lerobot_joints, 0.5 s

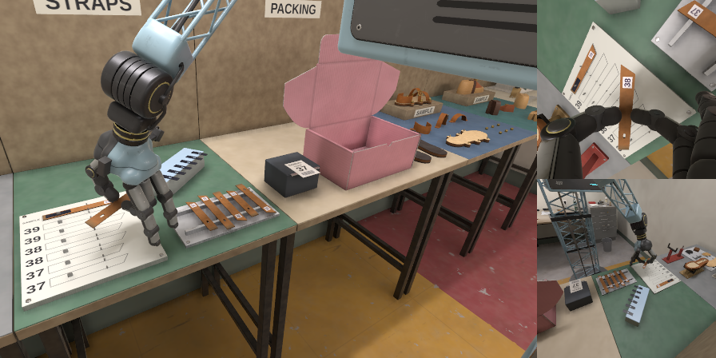R joints 15 84 47 111 50 -46 90, 638 276 99, 33 14 -93, -83 -43 -36, 12, tips 0 -19 158, 30 111 167, 0 16 160, -30 111 167. Torso joints 785. Base. Camera 12 442 496, 64 -60 -49, -66 -75 5
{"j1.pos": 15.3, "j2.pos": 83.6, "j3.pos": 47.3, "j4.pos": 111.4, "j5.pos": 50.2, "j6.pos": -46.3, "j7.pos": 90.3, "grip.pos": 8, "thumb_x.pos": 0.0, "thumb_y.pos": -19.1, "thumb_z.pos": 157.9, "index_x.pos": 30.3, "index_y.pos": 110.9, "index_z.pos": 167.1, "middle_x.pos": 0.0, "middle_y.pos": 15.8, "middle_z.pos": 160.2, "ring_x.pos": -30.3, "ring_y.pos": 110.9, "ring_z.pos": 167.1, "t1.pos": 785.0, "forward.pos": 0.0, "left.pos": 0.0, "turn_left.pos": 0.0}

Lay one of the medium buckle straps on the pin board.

{"j1.pos": 8.4, "j2.pos": 90.8, "j3.pos": 53.9, "j4.pos": 91.2, "j5.pos": 85.3, "j6.pos": -51.5, "j7.pos": 84.4, "grip.pos": 0, "thumb_x.pos": 0.0, "thumb_y.pos": -17.5, "thumb_z.pos": 157.4, "index_x.pos": 30.3, "index_y.pos": 110.6, "index_z.pos": 167.4, "middle_x.pos": 0.0, "middle_y.pos": 13.6, "middle_z.pos": 158.4, "ring_x.pos": -30.3, "ring_y.pos": 110.6, "ring_z.pos": 167.4, "t1.pos": 784.4, "forward.pos": 0.0, "left.pos": 0.0, "turn_left.pos": 0.0}
